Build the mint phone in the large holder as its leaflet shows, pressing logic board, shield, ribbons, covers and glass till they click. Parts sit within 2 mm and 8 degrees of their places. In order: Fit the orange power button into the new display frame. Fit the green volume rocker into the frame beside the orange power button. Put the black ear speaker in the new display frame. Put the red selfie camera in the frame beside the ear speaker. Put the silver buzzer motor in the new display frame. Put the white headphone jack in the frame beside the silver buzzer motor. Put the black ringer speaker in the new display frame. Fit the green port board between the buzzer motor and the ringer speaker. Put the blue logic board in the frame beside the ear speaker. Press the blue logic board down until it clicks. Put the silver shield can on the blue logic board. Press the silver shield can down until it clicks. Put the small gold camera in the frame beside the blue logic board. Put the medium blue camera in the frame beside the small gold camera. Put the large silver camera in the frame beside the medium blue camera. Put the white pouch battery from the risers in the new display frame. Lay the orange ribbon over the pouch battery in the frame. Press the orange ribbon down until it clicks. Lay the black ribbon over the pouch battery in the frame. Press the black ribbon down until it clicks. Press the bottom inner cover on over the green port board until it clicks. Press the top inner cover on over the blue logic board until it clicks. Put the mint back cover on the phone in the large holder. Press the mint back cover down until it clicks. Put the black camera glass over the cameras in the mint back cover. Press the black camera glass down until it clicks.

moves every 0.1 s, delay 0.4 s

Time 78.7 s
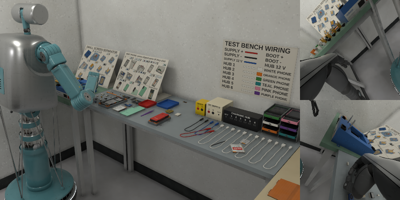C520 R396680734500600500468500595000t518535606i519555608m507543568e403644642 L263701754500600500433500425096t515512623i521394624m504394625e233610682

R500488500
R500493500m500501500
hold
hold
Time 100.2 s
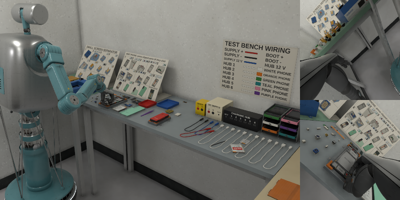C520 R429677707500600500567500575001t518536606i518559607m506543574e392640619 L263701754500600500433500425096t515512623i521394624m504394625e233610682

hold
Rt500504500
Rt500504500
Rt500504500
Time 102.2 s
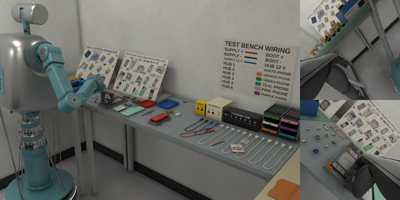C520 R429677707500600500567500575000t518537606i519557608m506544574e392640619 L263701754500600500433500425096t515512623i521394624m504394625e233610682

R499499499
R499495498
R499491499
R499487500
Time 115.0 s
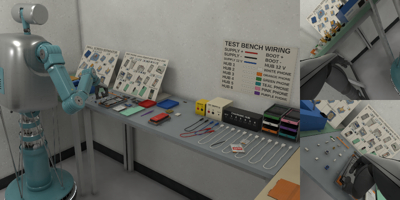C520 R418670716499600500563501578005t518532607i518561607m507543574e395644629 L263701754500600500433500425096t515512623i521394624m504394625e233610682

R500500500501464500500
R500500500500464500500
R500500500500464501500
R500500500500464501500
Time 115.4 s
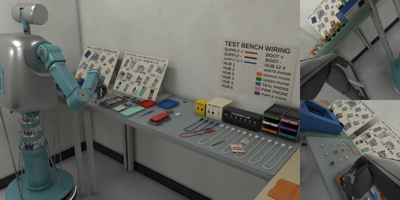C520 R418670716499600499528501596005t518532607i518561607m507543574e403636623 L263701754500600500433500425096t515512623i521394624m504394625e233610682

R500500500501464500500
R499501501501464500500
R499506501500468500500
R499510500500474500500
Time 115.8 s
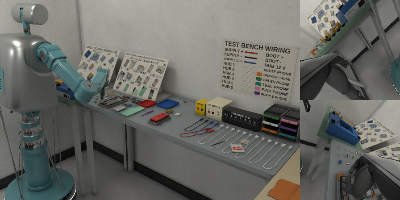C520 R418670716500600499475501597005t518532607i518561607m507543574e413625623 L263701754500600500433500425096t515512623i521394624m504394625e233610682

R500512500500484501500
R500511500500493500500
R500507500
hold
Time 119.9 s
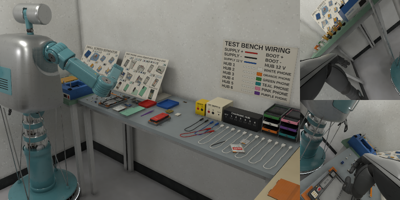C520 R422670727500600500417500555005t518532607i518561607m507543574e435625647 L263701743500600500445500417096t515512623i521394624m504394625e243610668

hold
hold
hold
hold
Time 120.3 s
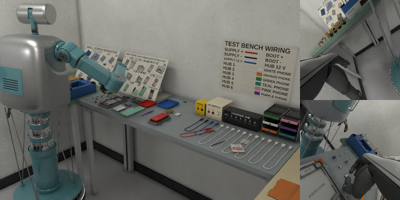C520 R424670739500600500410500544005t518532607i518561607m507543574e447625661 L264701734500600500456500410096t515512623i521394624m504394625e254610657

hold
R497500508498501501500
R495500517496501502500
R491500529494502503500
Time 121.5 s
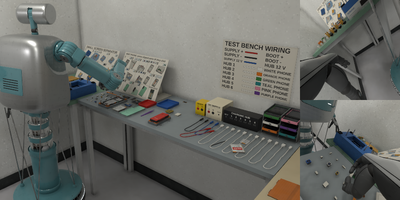C520 R416670760490598483413500550005t518532607i518561607m507543574e440630689 L264701734500600500456500410096t515512623i521394624m504394625e254610657

R500503501
hold
hold
hold
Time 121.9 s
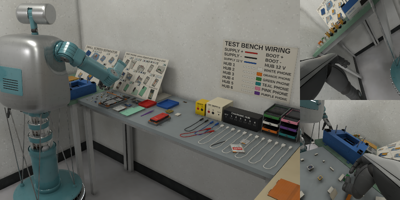C520 R413674771484596475415500552005t518532607i518561607m507543574e434629703 L264701734500600500456500410096t515512623i521394624m504394625e254610657

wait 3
R495507499
R490514499499501500500
R492515499
R497511500500500500500
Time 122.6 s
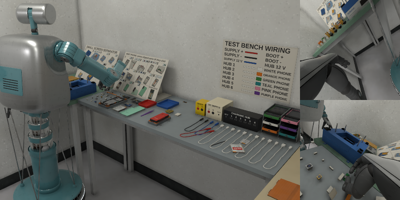C520 R413675771485596475415500552005t518532607i518561607m507543574e434629703 L264701734500600500456500410096t515512623i521394624m504394625e254610657

R499507500
R500504500
R500502500t499500500
R500502500t499500500
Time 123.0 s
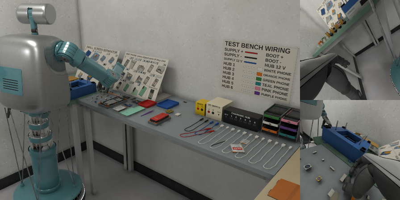C520 R410679770485595475415500553005t518532607i518561607m507543574e432631703 L264701734500600500456500410096t515512623i521394624m504394625e254610657

hold
hold
Rt499500501
R500501500
R500501500
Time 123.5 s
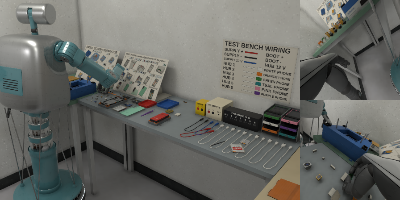C520 R410681770485596475415500553004t518533606i518561607m507543574e432632703 L264701734500600500456500410096t515512623i521394624m504394625e254610657

R500501500
R500502500
Rt501500500
R500500500
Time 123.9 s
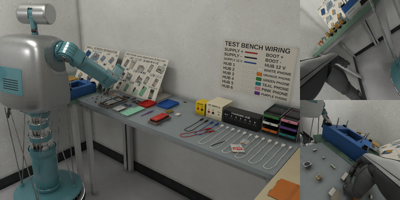C520 R410682770485596475415500553004t517533607i518561607m507543574e431632703 L264701734500600500456500410096t515512623i521394624m504394625e254610657

hold
Rt500499500
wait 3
Rt500501500i500499500
Rt500505500i500496500
hold
Ri500495500
Ri500495500
Ri501495500
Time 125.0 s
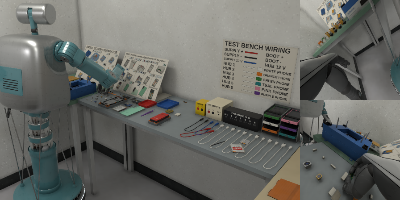C520 R410682770485596475415500553004t518533606i518561607m507543574e431632703 L264701734500600500456500410096t515512623i521394624m504394625e254610657

Rt500498499i500499499
R500501500t501500498i501499498m500500498
Ri500500498m500500497
R500501500t500503499i500498499m500500497
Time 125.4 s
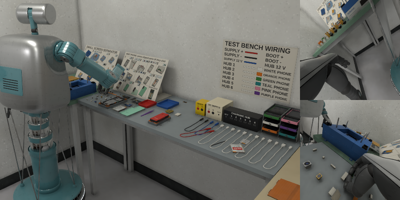C520 R410682770485596475415500553000t517536606i518556608m507543574e431632703 L264701734500600500456500410096t515512623i521394624m504394625e254610657

Rt500502500i500498500m500500497
Rm500500497
hold
hold
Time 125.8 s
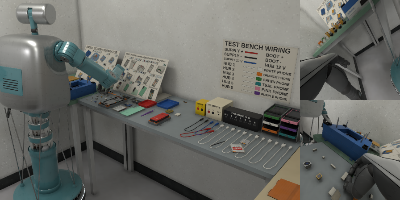C520 R410682770485596475415500553000t518535605i519555607m507543572e431632703 L264701734500600500456500410096t515512623i521394624m504394625e254610657

R500497500t500503499i500498499
R500494500i500497499m500501498
R500489500i501498499m500501499
R500486500
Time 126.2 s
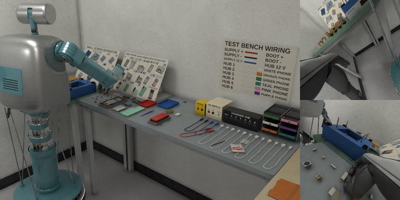C520 R410682771485596475415500553000t517535606i519555608m507543569e431632703 L264701734500600500456500410096t515512623i521394624m504394625e254610657

R500483500
R500483500t501502499i500498499
R500489500
hold
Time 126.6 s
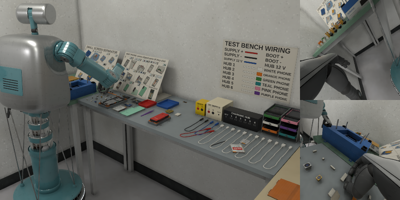C520 R410680770485596475415500553000t517535606i519555608m507544567e432631703 L264701734500600500456500410096t515512623i521394624m504394625e254610657

hold
hold
R501496494500501500500
R502492486500502500500
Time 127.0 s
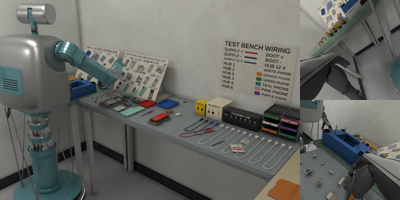C520 R410673770485596475415500553000t518536606i519555608m507544567e434630702 L264701734500600500456500410096t515512623i521394624m504394625e254610657

R505493473500503500500
R508496461500504500500
R511499450500505501500
R512500443500506501500
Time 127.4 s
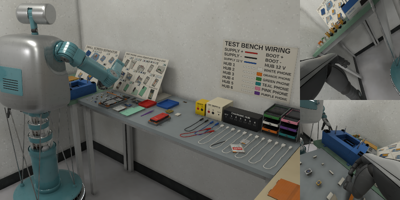C520 R410673770485596475415500553000t518535606i519555608m507544567e434630701 L264701734500600500456500410096t515512623i521394624m504394625e254610657

R513500439500506500500t500503499i500497498
R513500439499506500500m500500499
R512500439499506501500t500504499m500500498
R512501440499506501500i501496498
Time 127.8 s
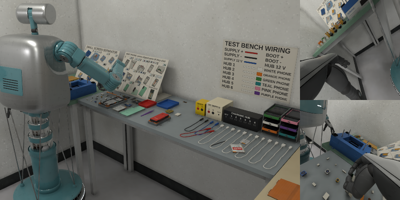C520 R413671754483596477419500558000t518535606i519555608m507544567e440632684 L264701734500600500456500410096t515512623i521394624m504394625e254610657

R511504449500505500500m500500498
R508508460500503500500
R504511477
R501512491499501501500i500497498
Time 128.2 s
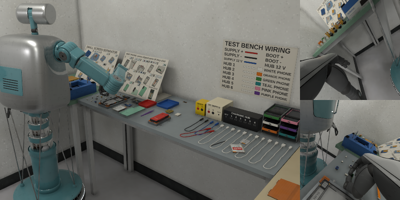C520 R419671728481596478425500566000t518535606i519555608m507544567e446625654 L264701734500600500456500410096t515512623i521394624m504394625e254610657

R501508499t500502499i500498499m500500501
R500503499499500500500m500500502
hold
Rm500500502
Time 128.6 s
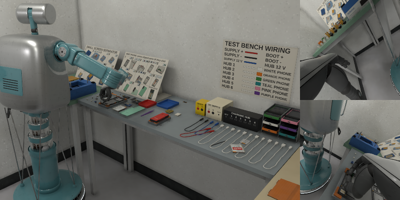C520 R422673711480596480428500569000t518536607i519555608m507544565e447611638 L264701734500600500456500410096t515512623i521394624m504394625e254610657

hold
hold
hold
hold
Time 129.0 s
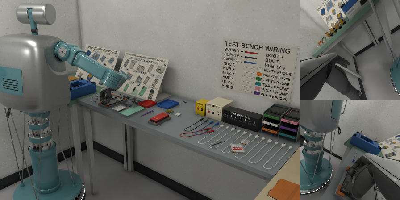C520 R422675711480596479428500570000t518536607i519555608m507544566e447612638 L264701734500600500456500410096t515512623i521394624m504394625e254610657

hold
R501502500
R501504500
R501505500
R500504501
R500503501501498500500
R500502502500497500500
R499502500500498500500
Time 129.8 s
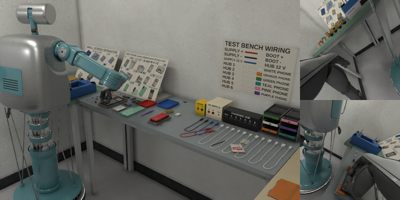C520 R422676711480596479429500570000t518536607i519555608m507544567e446612638 L264701734500600500456500410096t515512623i521394624m504394625e254610657

R499501499
R500500498500501500500
R501501498500504500500
R502501499500505500500
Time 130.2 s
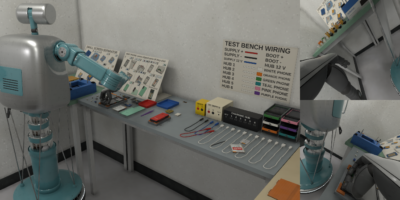C520 R422677711480596479427500568000t518536607i519555608m507544567e446614639 L264701734500600500456500410096t515512623i521394624m504394625e254610657

R502501500500504500500
R501501501500503500500m500500501
R500501501500501499500t501502499
R499501501500497499500t501503498i501497498
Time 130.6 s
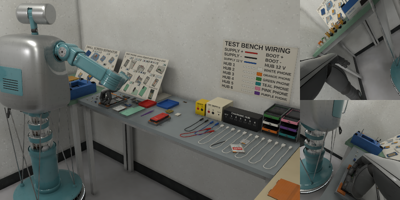C520 R422678711479596479428500570000t517536607i519555608m507544567e446614638 L264701734500600500456500410096t515512623i521394624m504394625e254610657

R499501500500495500500m500500499
R500501499t500504498i500496498m500500498
R501501499500500500500
Rm500500498
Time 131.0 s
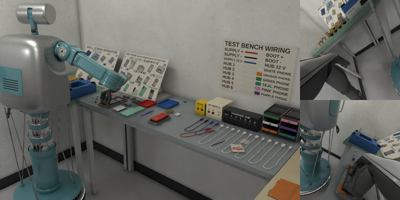C520 R422678711479596480431500573000t517536607i519555608m507544568e446613637 L264701734500600500456500410096t515512623i521394624m504394625e254610657

Ri501496498
Rt500503498
hold
R500500500t500504498
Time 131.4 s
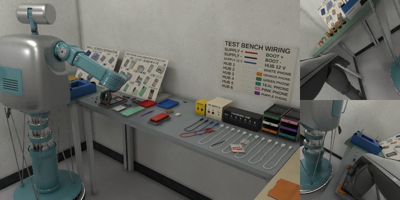C520 R422678711480596480428499570000t518536606i519555608m507544566e446614638 L264701734500600500456500410096t515512623i521394624m504394625e254610657

hold
Rm500500499
hold
Ri500497499
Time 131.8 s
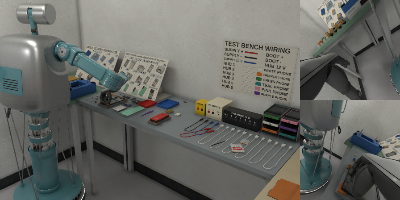C520 R422678711480596480429499570000t518536606i519555608m507544565e446614638 L264701734500600500456500410096t515512623i521394624m504394625e254610657

Rt500502499i500499499
Rt500499500i500501500m500500501
hold
Rt500498500i500502500
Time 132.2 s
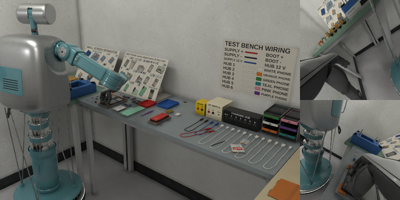C520 R422678711480596480429500570000t517535606i519555608m507544564e446613638 L264701734500600500456500410096t515512623i521394624m504394625e254610657

Rt500499500
hold
Rt500501500
hold
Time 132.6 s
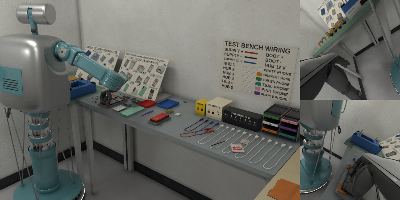C520 R422678711480596480429500570000t517535606i519556608m507544565e446613638 L264701734500600500456500410096t515512623i521394624m504394625e254610657

hold
R500501500
R500502500
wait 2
R500497500i500501501
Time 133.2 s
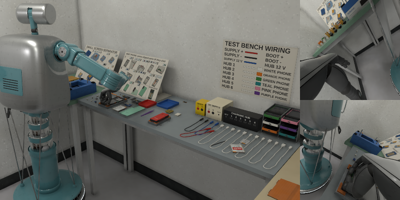C520 R422678711480596480429500570001t517535606i519557608m507544565e446613638 L264701734500600500456500410096t515512623i521394624m504394625e254610657

R500491499500500499500
R500486498505501494500i500502500m500500501
R498484498511500489500m500499505
R496486498514499487500m499500506e496477478
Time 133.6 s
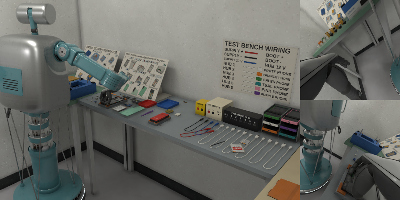C520 R422678711480596480429499570000t517535606i519557607m507544565e446614638 L264701734500600500456500410096t515512623i521394624m504394625e254610657

R497490499514499487500i499500500m499500506e486496475
R499495499509500492500m500500504e487503482
Rm500500502
Rm500500502
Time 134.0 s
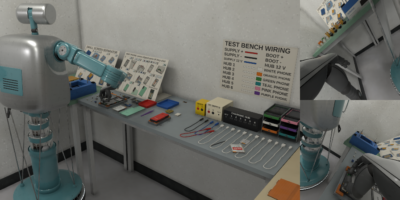C520 R422673711488598487429500570001t517535606i519558608m507544567e447605634 L264701734500600500456500410096t515512623i521394624m504394625e254610657

hold
Rt500497500i500503500
R500500500497500503500
R501501501493499506500i500502500
